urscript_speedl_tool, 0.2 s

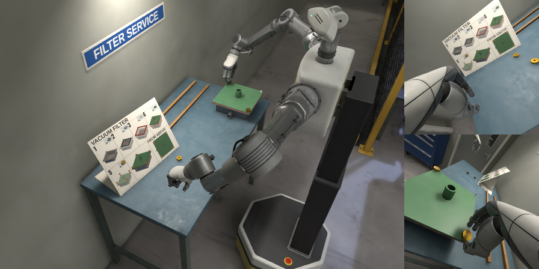R 179 1131 1755, -1 100 1, -59 0 -81, 36, tips 14 24 134, 26 77 135, 6 76 135, -11 44 71. L -86 1076 847, 0 100 0, 88 0 -47, 9, tips 16 -33 134, 16 -69 135, 7 -47 80, -11 -44 71. Base. Camera 1250, 0 68 74, 100 0 0

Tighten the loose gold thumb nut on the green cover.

speedl(in_tool([-0.004, -0.002, 0.001, 0.00, 0.00, -2.19]), a=5) # right
rq_move(167) # right
set_thumb([0.000, 0.000, 0.000]) # right
set_index([0.000, 0.000, 0.000]) # right
set_middle([0.000, 0.000, 0.000]) # right
set_ring([0.000, 0.000, 0.000]) # right
speedl(in_tool([0.000, 0.000, 0.000, 0.00, 0.00, 0.00]), a=5) # left
rq_move(232) # left
set_thumb([0.000, 0.000, 0.000]) # left
set_index([0.000, 0.000, 0.000]) # left
set_middle([0.000, 0.000, 0.000]) # left
set_ring([0.000, 0.000, 0.000]) # left
set_base([0.000, 0.000, 0.00])
